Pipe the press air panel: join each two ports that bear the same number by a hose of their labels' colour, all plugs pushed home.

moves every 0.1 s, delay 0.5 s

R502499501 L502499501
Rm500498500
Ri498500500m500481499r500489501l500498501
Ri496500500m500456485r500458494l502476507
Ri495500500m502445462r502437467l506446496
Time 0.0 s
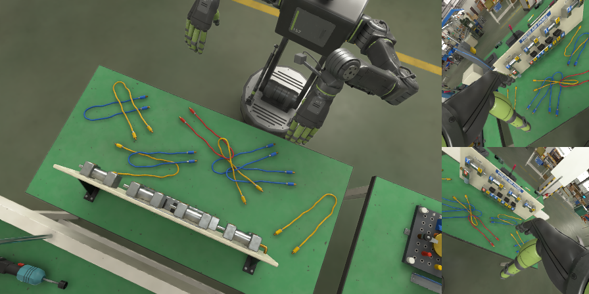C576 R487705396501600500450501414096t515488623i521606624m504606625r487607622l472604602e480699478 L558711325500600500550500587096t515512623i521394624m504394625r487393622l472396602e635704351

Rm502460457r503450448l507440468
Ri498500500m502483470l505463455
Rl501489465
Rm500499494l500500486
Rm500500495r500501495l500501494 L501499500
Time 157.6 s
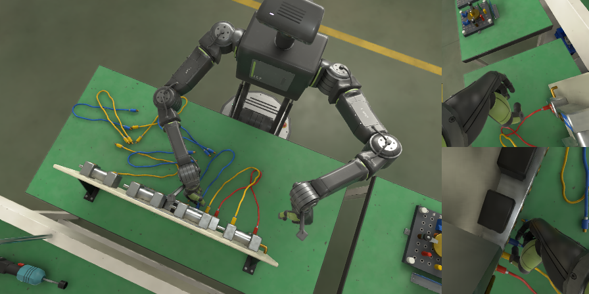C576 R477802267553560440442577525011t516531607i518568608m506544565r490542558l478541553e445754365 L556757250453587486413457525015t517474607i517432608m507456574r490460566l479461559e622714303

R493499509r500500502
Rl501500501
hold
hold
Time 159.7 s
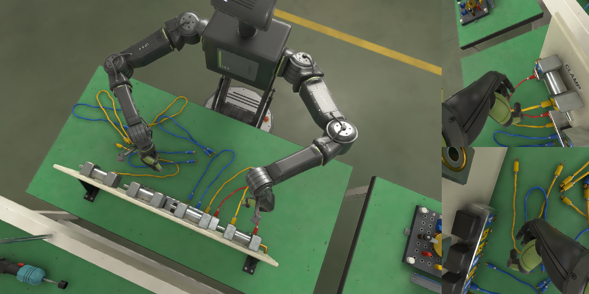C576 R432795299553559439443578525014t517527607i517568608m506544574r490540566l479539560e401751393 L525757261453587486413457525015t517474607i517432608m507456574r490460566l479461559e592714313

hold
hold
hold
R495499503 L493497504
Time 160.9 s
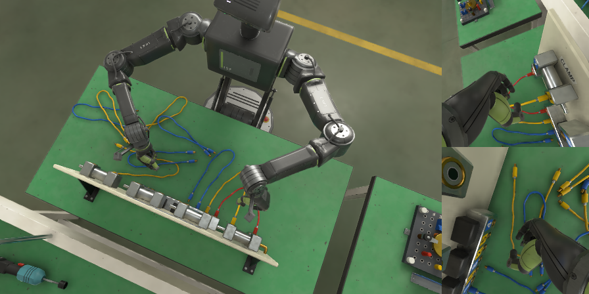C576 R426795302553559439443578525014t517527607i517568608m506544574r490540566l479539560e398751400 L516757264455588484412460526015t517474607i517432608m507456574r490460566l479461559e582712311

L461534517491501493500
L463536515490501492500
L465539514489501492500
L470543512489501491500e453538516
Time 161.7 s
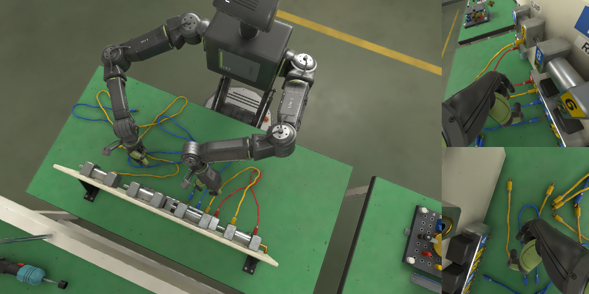C576 R419795305553559439443578525014t517527607i517568608m506544574r490540566l479539560e397751403 L479782277474590464407486535015t517474607i517432608m507456574r490460566l479461559e538723315

L500520501e498525505
L501510501
L501502501
hold
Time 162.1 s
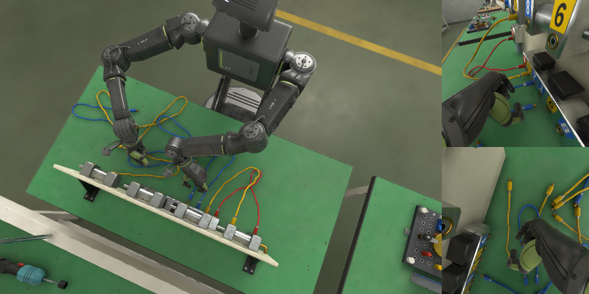C576 R419796305553559439443578525014t517527607i517568608m506544574r490540566l479539560e397751402 L469803281482587454407500536015t517474607i517432608m507456574r490460566l479461559e526745321

hold
L502499500
hold
R503499500 L502499500
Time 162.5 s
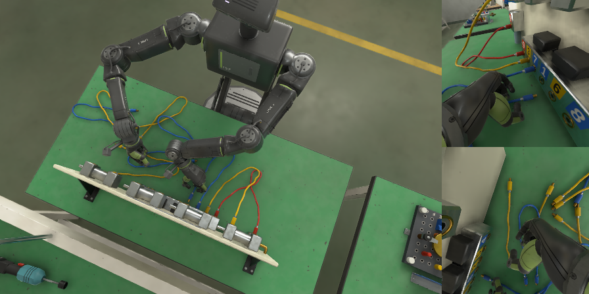C576 R419795305553559439443578525014t517527607i517568608m506544574r490540566l479539560e397751403 L468811281482587454407500536015t517474607i517432608m507456574r490460566l479461559e526751322

L503499499
hold
hold
Li500501500
hold
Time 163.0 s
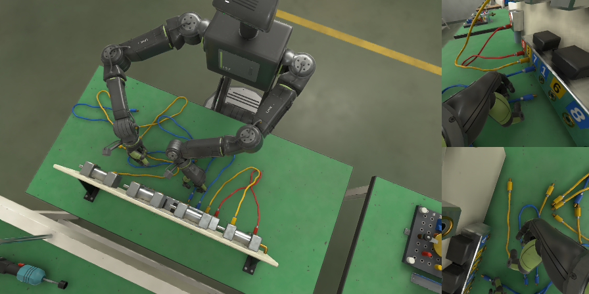C576 R419795305553559439443578525014t517527607i517568608m506544574r490540566l479539560e397751402 L468811281482587454407500536015t517474607i517432608m507456574r490460566l479461559e526751322

L501499500
R502498500 L500501498500501500500
L498503497e496508505
L497504497500501500500e496511506
R501499501 L497506496500501500500e495511507
L497509492
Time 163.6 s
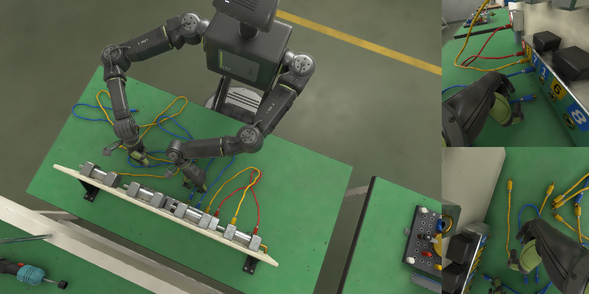C576 R420795305553559439443578525014t517527607i517568608m506544574r490540566l479539560e397751402 L469811281482587453407500536014t517474607i517433608m507456574r490460566l479461559e526751322

L495510491
L493508495
L490504500
L487500505
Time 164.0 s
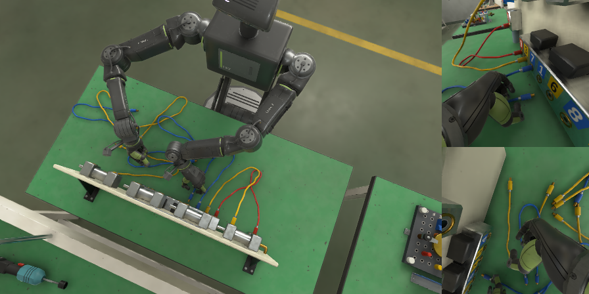C576 R420795304553559439443578525014t517527607i517568608m506544574r490540566l479539560e397751402 L467813280482587454407500537014t517474607i517433608m507456574r490460566l479461559e525755324

L485499507499501501500e480508522
L487500506e483513522
L495501504e490511515
Le495505506
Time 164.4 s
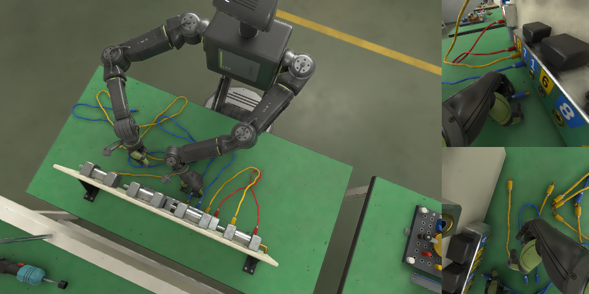C576 R420795304553559439443578525014t517527607i517568608m506544574r490540566l479539560e397750402 L464817276482587454407500537014t517474607i517433608m507456574r490460566l479461559e519757329

hold
hold
hold
L502499499500503501500
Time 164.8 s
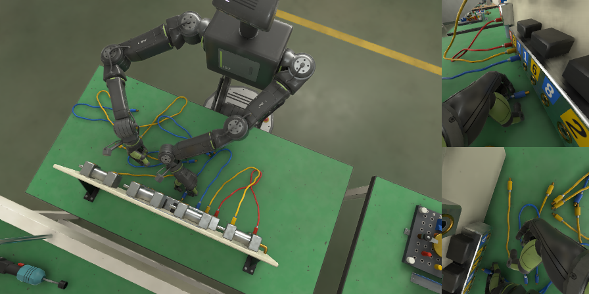C576 R420795305553559439443578525014t517527607i517568608m506544574r490540566l479539560e397750402 L458817278481587454408500538014t518474606i517433608m507456574r490460566l479461559e513761337

L502498497500506501500
L503498495499507500500l500500501
L503499496499507500500e511498488
L503501498
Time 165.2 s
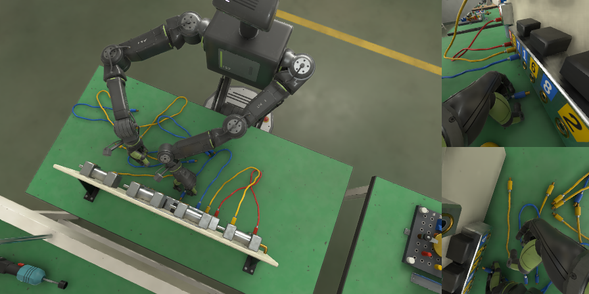C576 R420795305553559439443578525014t517527607i517568608m506544574r490540566l479539560e397750402 L458817279481587454408500538014t518474607i517433608m507456574r490460566l479461559e513761337

L503501500
L502501501
hold
Lr500499500
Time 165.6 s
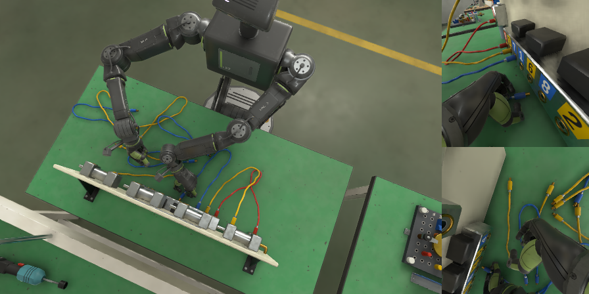C576 R420795304553559439443578525014t517527607i517568608m506544574r490540566l479539560e397751402 L458817277477587456412500547014t518474607i517433608m507456574r490460566l479461560e518761331

Lt499500500
L502500500
L502495500502501499500
L501489499504501498500
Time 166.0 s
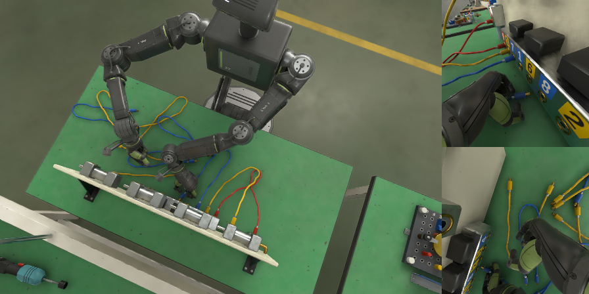C576 R420795305553559439443578525014t517527607i517568608m506544574r490540566l479539560e397751402 L458817277476587456412500548014t518474606i517433608m507456574r490460566l479461560e519761331

L500490497506500497500l500500499
L500495497508500496500r500501500
L501503498506500497500
L502506500
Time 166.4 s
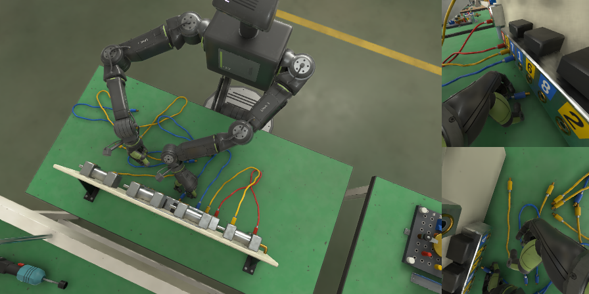C576 R420795305553559439443578525014t517527607i517568608m506544574r490540566l479539560e397751402 L458816277477587457412500548014t517474606i517433608m507456574r490459566l479461560e519760330

hold
L504499501500500500500
hold
hold
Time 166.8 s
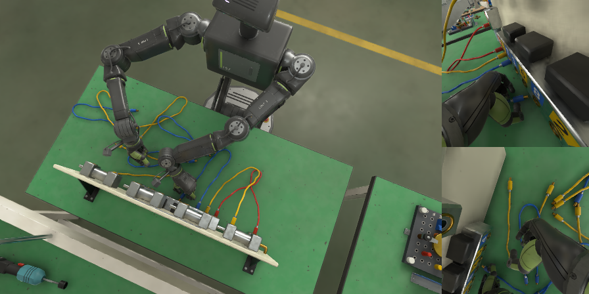C576 R420795305553559439443578525014t517527607i517568608m506544574r490540566l479539560e397751402 L458815276481592466412500548014t517474606i517433608m507456574r490460566l479461559e513757335

hold
hold
L502498502
hold
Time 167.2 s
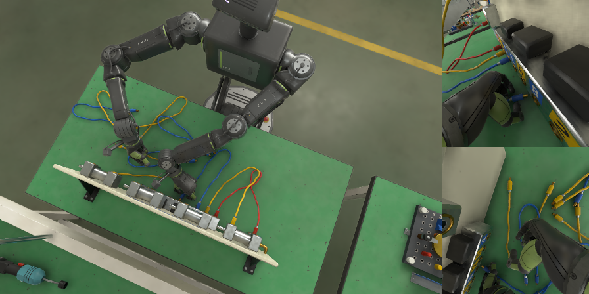C576 R420795304553559439443578525014t517527607i517568608m506544574r490540566l479539560e397751402 L458816276481592467412500548014t517474606i517433608m507456574r490460566l479461559e513758336

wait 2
L502499501500506500500t501495500i501505500
L502501501500512500500
L503502501500511500500i501505500
L502503502500508501500t500498500i500505500
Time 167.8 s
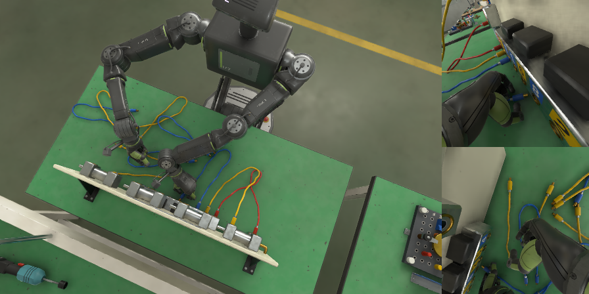C576 R420795305553559439443578525014t517527607i517568608m506544574r490540566l479539560e397751402 L458816276482592467412500548014t517474606i517433608m507456574r490460566l479461559e513758336

Li500505500
Lt499498500i500505500
Lt499497500i500502500
Lt500493497i501507496m500500499r500500499l500500499
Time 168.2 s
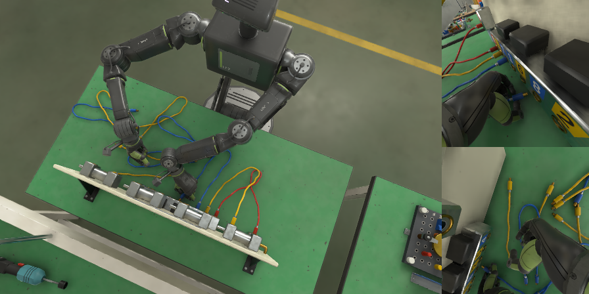C576 R420795304553559439443578525014t517527607i517568608m506544574r490540566l479539560e397751402 L458817276478592469419500558007t518469606i518438608m507456574r490460566l479461559e520759329

Lt502484491i504515490m500500497r500500497l501500497
Lt503478486i505521485
Lm500500497r500500497l501499497
Lt503478487i505521486m500500497r500500497
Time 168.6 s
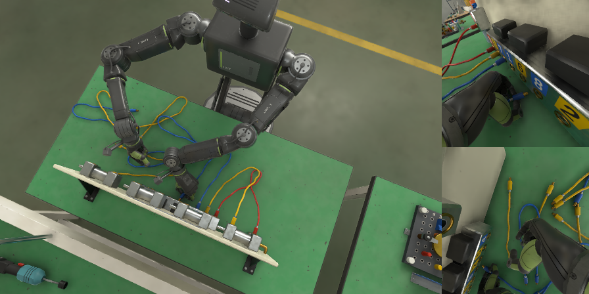C576 R420795305553559439443578525014t517527607i517568608m506544574r490540566l479539560e397751402 L458817276476592469421500561003t518468606i518442608m507456574r490460566l479461559e522759327

R503499501 L502499501m500500497r500500497l500500498
R509499502500499501500 L504495504m500500497r500500497l500500498e503502498
R517500503500496502500 L506487507e509501494
R520500503500489505500 L507472509503499503500t502482489i504519488m500500497r500499497l500499498e513487486
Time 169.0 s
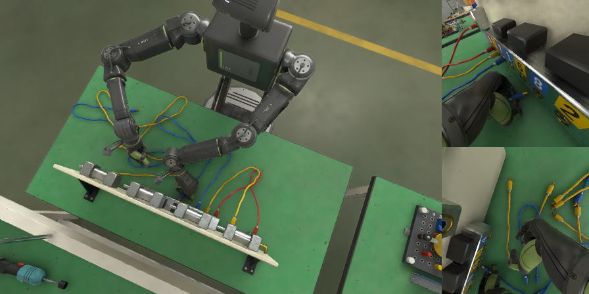C576 R420795305553559439443578525014t517527607i517568608m506544574r490540566l479539560e397751402 L458817276476592470421500561000t518465605i519443606m507456571r490460563l479461556e522759327

R519500504501481509500 L508459511506498506500t501486492i503515491m500500497l500499498e516475481
R519500504500476511500 L514452513507497507500t501490495i503512494m500500497r500499497l500499498e522469478
R520501504499474512500 L521450514508497507500t502487493i503514492m500500497l500499498e529466477
R521501505498474512500 L529453515509497507500t502484491i504516490m500499498r499499499e534465478
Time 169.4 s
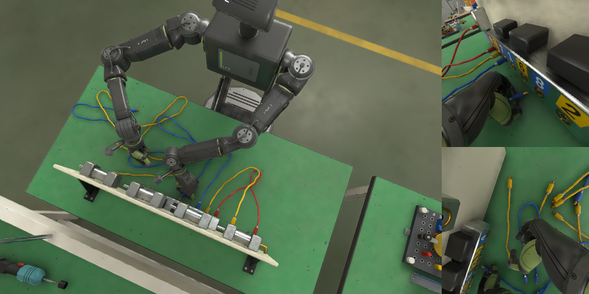C576 R423796305554559440441577524014t517527607i517568608m506544574r490540566l479539560e397751402 L459815278476592470421500561000t518465606i519443607m507456567r490460560l479460554e524759326

R521500504496474511500e502500496 L536457516508496507500t502482489i504518488r499498499e540462481
R521501504495474511500 L542461512507496507500t502480487i504520486e545459483
R521504505494474511500 L547468508507496506500t503478486i505522484e551460488
R521500504493474510500 L550468502507496506500r500499500e554460493
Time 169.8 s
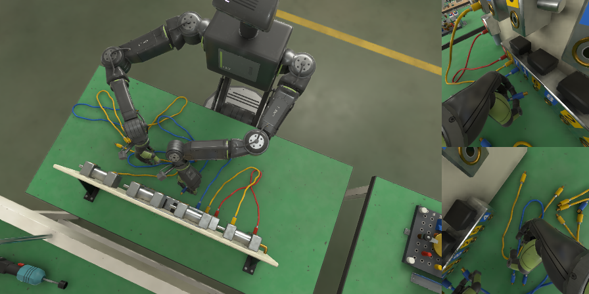C576 R431797307561568460426567501014t517527607i517568608m506544574r490540566l479539560e398750399 L464796283468592477420486558001t518465606i518443608m507456563r490459556l478459551e535747316

R521503504493474509500 L552473498507497505500e555473497
R521502503491474509500 L552475493506497506500i505521484
R521504504491474508500 L552479489505496506500
R521503504490474507500 L552480486504496505500
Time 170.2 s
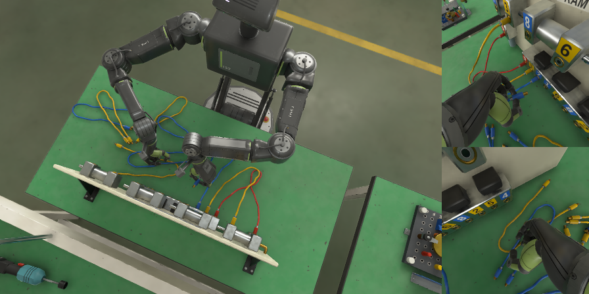C576 R440798309561577479422553466014t517527607i517568608m506544574r490540566l479539560e399750398 L480780288459590484419472551001t518465606i519443607m507455562r490458556l478458550e555730309

R521505504489473506500 L552482484503497505500t503480487i505520486
R520505505489473504500 L552486481503497505500t502484490i504517489m500499499r500499499l500499500
R519506505488474503500 L550490477503497505500t501488494i503513493r500499498l500499499
R518508504488474502500 L544499471503496506500t500491495i502510494r500499499
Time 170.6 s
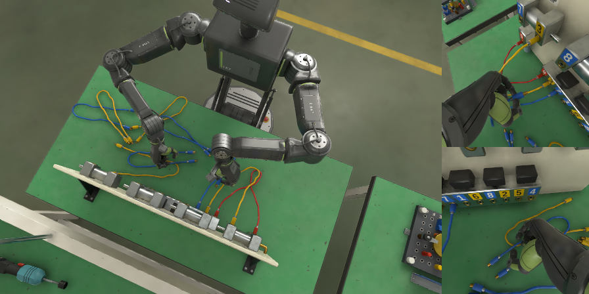C576 R449800311556583493436537433014t517527607i517568608m506544574r490540566l479539560e399751398 L502769286452587489419461544001t518465606i519443607m507455562r490457556l478458550e580723308

R518509503488474501500 L537507465503496506500
R515510502488476500500 L526512459502497505500m500500501r500500501l500501501
R512511502489479499500 L515513460501497505500
R507511502493485499500 L505509470501498504500t501489495i502512493m500501501r500501501
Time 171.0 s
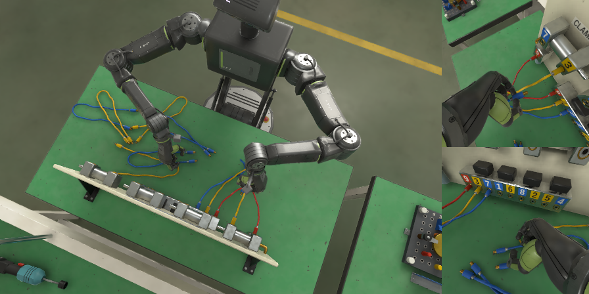C576 R457803313551586500467520408014t517527607i517568608m506544574r490540566l479539560e399754400 L524763277446584491421453539001t518465606i518443608m507454562r490456555l478458550e602724313

R504510503496492500500 L500504482t501487493i503515491e492499496
R502506502498497500500 L498499492i503514491l501500500
L498498498t501491495i502511493
hold
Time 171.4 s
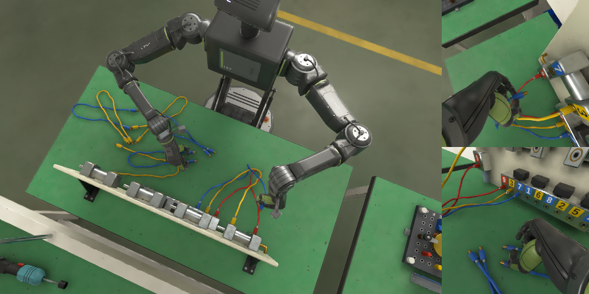C576 R464808314550587504502503400014t517527607i517568608m506544574r490540566l479539560e399758401 L536768260439579491424445533002t518465606i518443608m507454562r490456555l478458550e608730315

L499499500
hold
hold
hold
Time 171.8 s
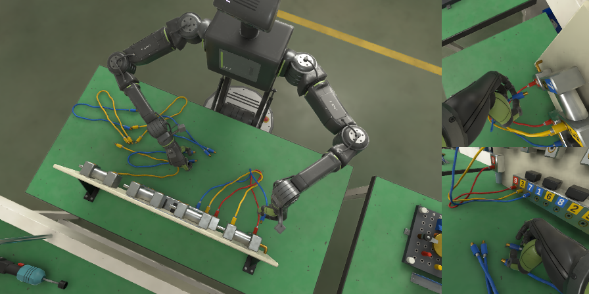C576 R465811314550587505510500400014t517527607i517568608m506544574r490540566l479539560e400760401 L536769255438578491424443532001t518465606i518443608m507455563r490457556l478458550e606729314

hold
hold
R500499502
R499499502 L499499501
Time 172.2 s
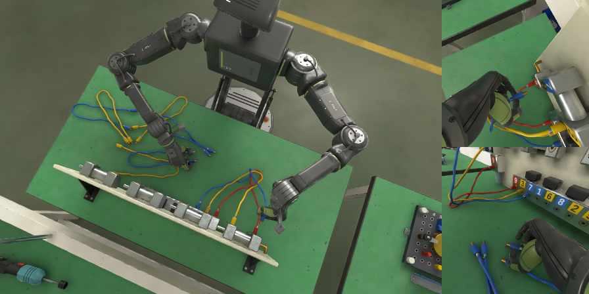C576 R465811314550587505510500400014t517527607i517568608m506544574r490540566l479539560e400760401 L536769254438578491424443532001t518466606i518443608m507455563r490457556l478458550e606729314

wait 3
R499503494504500507500 L497497495501500500500
R499507487508499513500 L494497488503500499500
R500511489509499510500 L493497484503500499500
R500513497508500505500 L494498485503499499500
R499508501503500502500 L495497489
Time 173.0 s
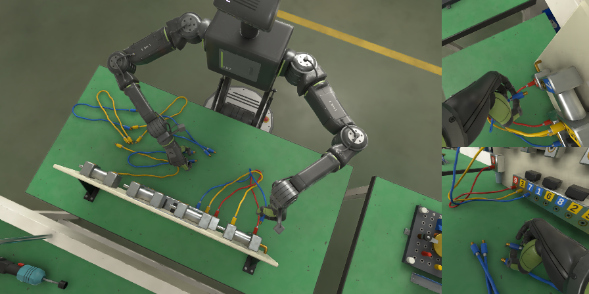C576 R465811314550587505510500400014t517527607i517568608m506544574r490540566l479539560e400760401 L535769254438578491424443532001t518466606i519443608m507455563r490457556l478458550e605729314

R500502500496500500500 L495497492500500499500
R500501498491500499500 L496498493
R501501496488500498500e497505508 L496499493
R501501494492500499500
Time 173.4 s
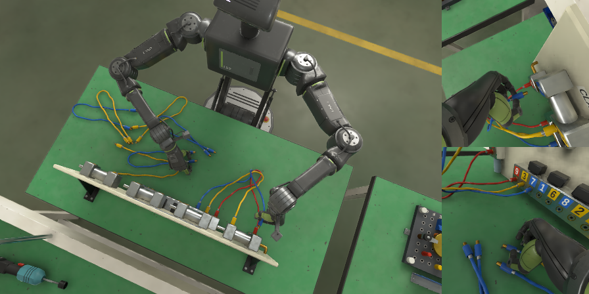C576 R464815311538591515510512401014t517527607i517568608m506544574r490540566l479539560e403758392 L533769249439579494424443530001t518466606i519443608m507455563r490457556l478458550e598728311

R501501495 Lt502489495i503514492
R501500496 Lt503486494i504516490
R500500499 Lt503484492i504518488
Lt503481490i504519486
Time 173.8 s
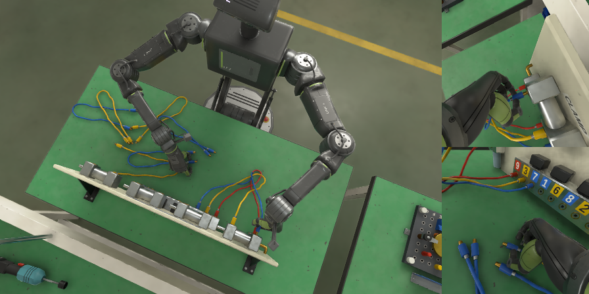C576 R464817310538592509510505401014t517527607i517568608m506544574r490540566l479539560e403760394 L531768245440580495423443529001t518465605i519443608m507455563r490457556l478458550e593728310

Lt504479488i505521485
Lt504478487i505522484
hold
hold
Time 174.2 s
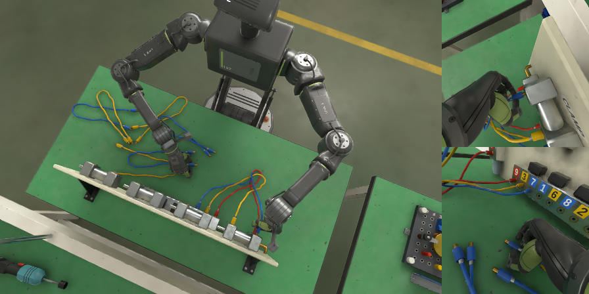C576 R464817307539592504510500401014t517527607i517568608m506544574r490540566l479539560e403760393 L531769244440580495423443529001t517465605i518443607m507455563r490457556l478458550e592728310

R499500500
hold
hold
hold
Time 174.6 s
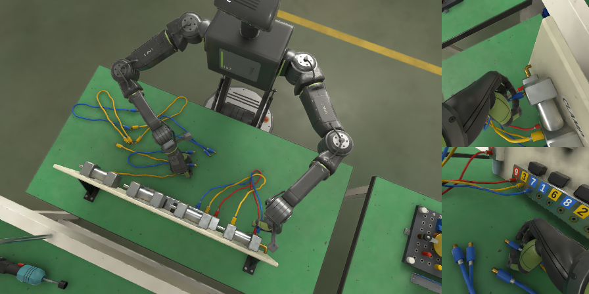C576 R464818307539592504510500400014t517527607i517568608m506544574r490540566l479539560e403760393 L531769244440580495423443529001t517465605i519443607m507455563r490457556l478458550e592728310

R500498502500504500500 L498497497501499500500
R499497503500507500500 L496497494501498500500
R498498504499509500500 L495497493501497499500
R499500504499509499500 L494497492502497499500
R499502502500506499500 L494497491502497499500
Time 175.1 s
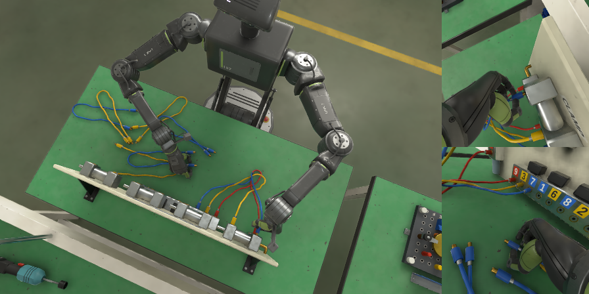C576 R464818307539592504510501400014t517527607i517568608m506544574r490540566l479539560e403760393 L531769244440580495423443529001t517465605i519443607m507455563r490457556l478458550e592728310

R499503500 L493498490501497500500t505478486
R499503499 L493498490500498500500
L493498491
L494497493500500500500
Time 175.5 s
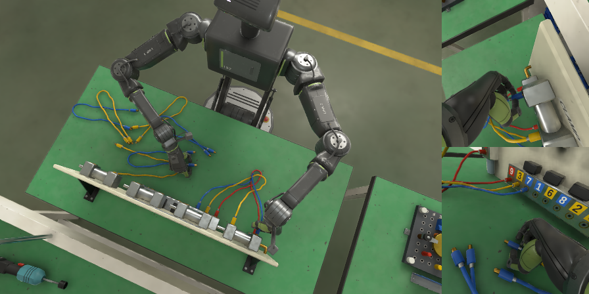C576 R464817308539592499499500400014t517527607i517568608m506544574r490540566l479539560e403762395 L531768243441580494421444524001t516465605i519443607m507455563r490457556l478458550e588728309

hold
R499501499
Rt499499500
Rt500504500i501495500 L495498495
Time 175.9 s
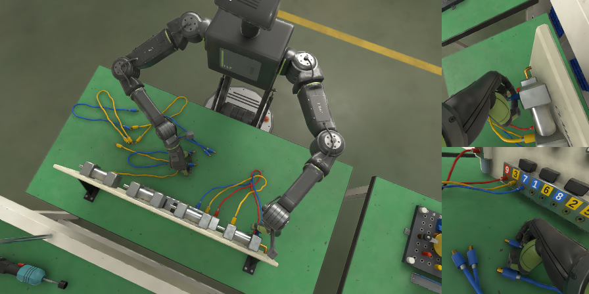C576 R464818309539592498496500400014t518527607i517568608m506544574r490540566l479539560e403762396 L530768241442581494420444520000t514464605i518443608m507455563r490457556l478458550e584727308

R498502499i500495500 L497498498497504501500
R498502500t500504500i500495500 L499498502496506502500
Ri500495500 L500498504496506502500
Rt499502500i500495500 L500498505498505501500
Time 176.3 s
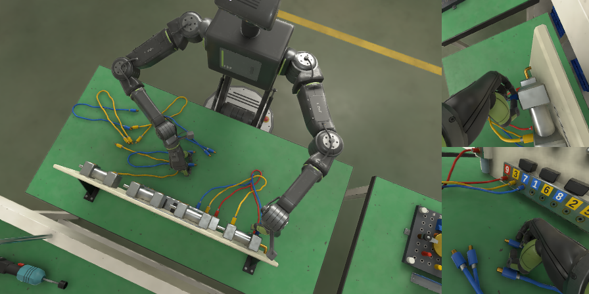C576 R464818309539592498496500400014t518527606i517568608m506544574r490540566l479539560e403762396 L530768241442581494420444519000t513464605i518443608m507455563r490457556l478458550e584727308

Rt499502500i500495500 L499498505499503500500
R499502502t499503500i500495500 Lt504480487i505520485
Rt499499500i500499500 Li505521485
Rt501509496i502491495m500500498r500500499l500500499 Lt503479486i505522484
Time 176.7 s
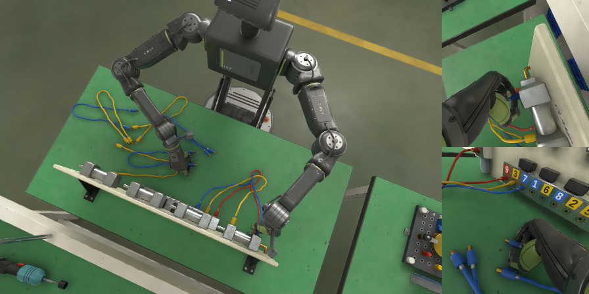C576 R464818309539592498496500400007t518531606i518562608m506544574r490540566l479539560e402762396 L530768241440580494422443525000t515464605i518443608m507455563r490457556l478458550e589728309

Rt502519490i504483489m500500497r500500497l500500497
Rt503524486i505479485m500500497l501500497
Ri505479485m500500497r500500497
R500500502t503523486m500500497r500500497l501501498 Lt502483491i503517489
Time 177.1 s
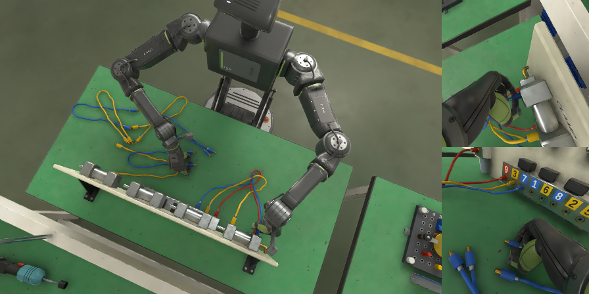C576 R463818308539592498496500400003t518532606i518558608m506544574r490540566l479539560e402762396 L530768242440580494423443529000t517464605i518443608m507455563r490457556l478458550e591728309

R500495501m500500497l500500498 L500498503t501494497i501507497
R500488500501501500500i505478485m500500497r500500497l500500498 L500499501t500501500i500499500
R500482499503509500500t502521487i505479486m500500497l500500498 Lt500503500i499497500
R500480499506517499500t502517490i504483489m500500497r500501497l500501498 L500499502t500505500i499496499
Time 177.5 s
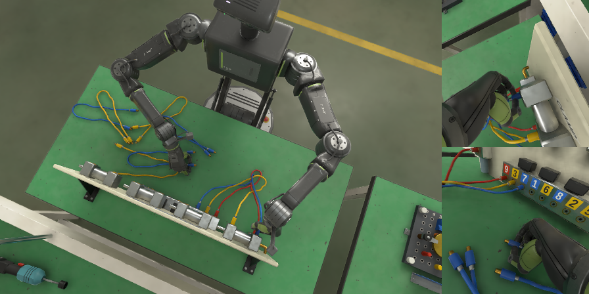C576 R463818308539592498496500400001t518535605i519557607m507544571r490540563l479539557e402762396 L530768242440580494423443529000t517464605i519443608m507455563r490457556l478458550e591728309

R500478499507522498500t501513493i503486492m500500497l500501498 L503496503t500510501i499491499m500501505r500502504l500501503
R499478498508525497500t501511494i503488493m500500497r500501497l500501498 L507492505t501507500i499491499m500501506r500501504
R499478497509526496500t501510495i502489494m500501498l500501498 L514483512501500500500t501503500i500495500m500500506r500502507l501502506
R499478496509526496500t501513493i503486492r499501498 L521476519502500500500m500500506l500501503
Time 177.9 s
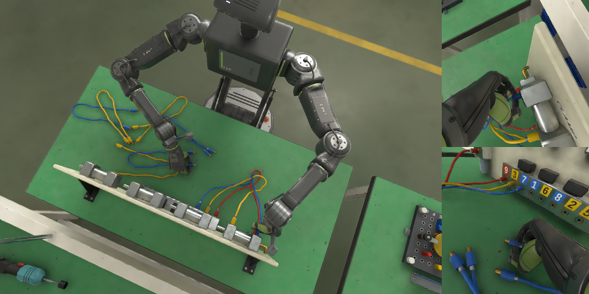C576 R463815308539592499494501400000t518535605i519557607m507544567r490540560l479540554e402761395 L530768242440580495423443529003t516466606i519441609m507455563r490457556l478458550e590728309

R499479495508526495500t502515491i504484490 L522477527i500501500m500500505r500500503
R499481492507525495500t502518490i504482488r499502500 L519484532499500500500m499500504r500500502l500500502
R498484488507525494500t501514493i503486491m500501499r500502499 L513491526r500500502
R497487485506526493500t501510495i502489494 L507496517m500500501
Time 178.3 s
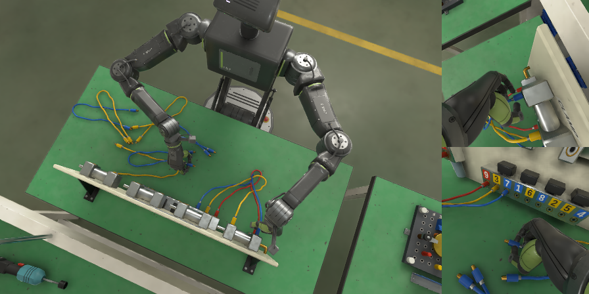C576 R463806307541591495461513409001t518535606i518557608m507544563r490541557l478541552e404758391 L532766243440580495423443529016t517475606i517432607m507456568r490458560l478459553e594727310

R499491483505526492500 L502499508500500500500r500500501l501500502
R502496482505526492500
R505500483504526492500 L499499502
R508505485503526492500
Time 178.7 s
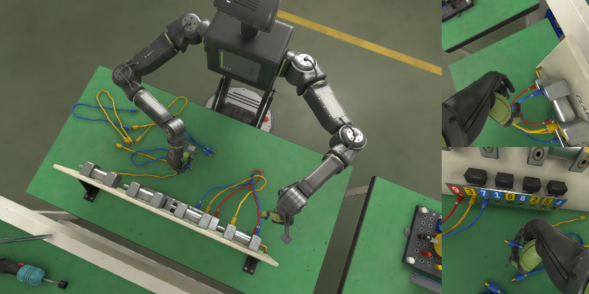C576 R463798303545588489431526432001t518535605i518557608m507545563r490543556l478542551e409755382 L541758254440580494423443529015t517474606i517432607m506456573r490459564l478460557e606725315

R511509487502526491500
R512510488501526491500
R512511489500526491500
R511511489499526491500
